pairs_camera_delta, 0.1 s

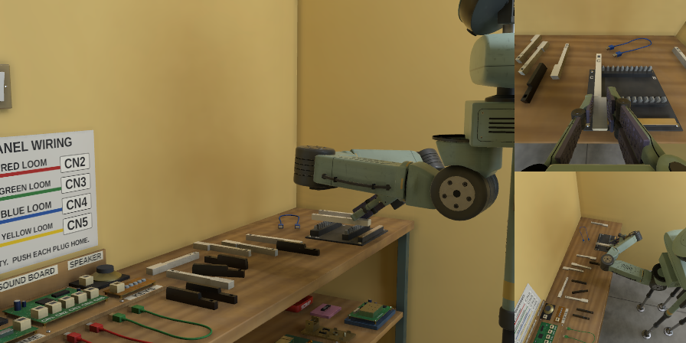R 290 121 1745, -67 56 49, 53 -12 84, 21. Base. Camera 440, 0 -99 -14

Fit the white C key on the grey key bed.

position x=+1 y=+2 z=+1 rotation rx=-0.1 ry=+0.0 rz=-0.1 grip=-21 | base forward=+0 left=+0 turn_left=+0.0
